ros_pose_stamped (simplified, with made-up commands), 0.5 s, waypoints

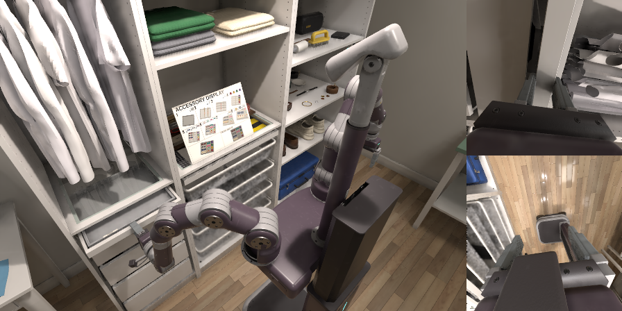R 74 -462 155, -1 0 -100, -100 -4 1, 94. L 541 458 7, 100 7 0, 0 0 100, 34. Base. Camera -287 570 959, 61 -49 -63, -65 -76 -4
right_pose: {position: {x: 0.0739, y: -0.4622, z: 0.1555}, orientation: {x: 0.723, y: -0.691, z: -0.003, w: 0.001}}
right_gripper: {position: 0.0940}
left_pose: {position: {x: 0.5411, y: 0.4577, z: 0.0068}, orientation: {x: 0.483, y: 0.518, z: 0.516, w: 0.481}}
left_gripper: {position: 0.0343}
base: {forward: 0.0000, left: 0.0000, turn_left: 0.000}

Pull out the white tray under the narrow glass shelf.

right_pose: {position: {x: 0.0734, y: -0.4627, z: 0.1552}, orientation: {x: 0.723, y: -0.691, z: -0.003, w: 0.000}}
left_pose: {position: {x: 0.3506, y: 0.4594, z: 0.0058}, orientation: {x: 0.486, y: 0.515, z: 0.517, w: 0.481}}
left_gripper: {position: 0.0003}
base: {forward: 0.0000, left: -0.0001, turn_left: 0.000}
